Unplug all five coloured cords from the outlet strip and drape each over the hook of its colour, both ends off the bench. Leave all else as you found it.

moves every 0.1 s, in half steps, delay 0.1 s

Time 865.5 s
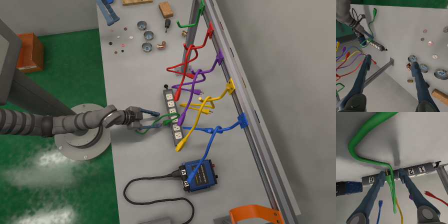C570 R494720318575564515485495599028e367709306 L441671424547571447497561579124e340629505

hold
hold
hold
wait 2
R469478494493496498500
R442456488488492494500
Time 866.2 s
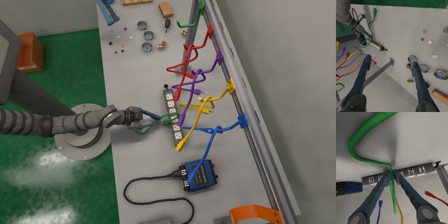C570 R494720318575564515485495599006e367709306 L441671424547571447497561579124e340629505

R421434485480490491500
R423420485476488489500
R436408488471484487500
R450396489467482485500
R460388491463480483500
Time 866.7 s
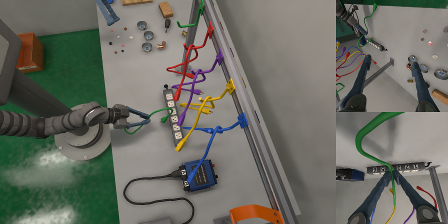C570 R481708316578561512478509597006e358711305 L441671424547571447497562579124e340629505

R467384494462480482500
R472384500461480480500
R475388505459480482500
R480390516459480482500
R483394524459480482500
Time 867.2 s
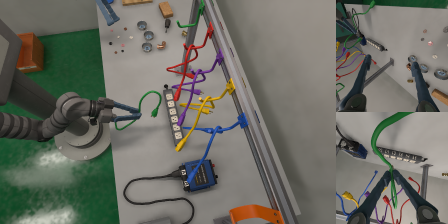C570 R474685315584553508468538587006e362711301 L441671424547571447497561579124e340629505

R488398536459478482500
R492402545459478482500
R496406555459478482500
R499408565458478480500
R501412571458478480500
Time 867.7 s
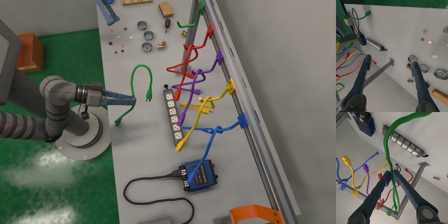C570 R471666321589545506464563569006e373707300 L441671424547571447497561579124e340629505

R504416574461478480500
R504418574461478480500
R504418574461478480500
R503418577459478482500
R505418576459478482500
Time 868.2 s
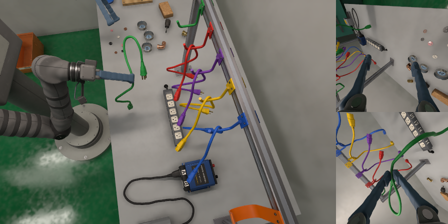C570 R472647337594533509466586539006e385699302 L441671424547571447497561579124e340629505

R509418578459478482500
R513418577461476480500
R525422575461478480500
R537426571462478482500
R551432567465480482500
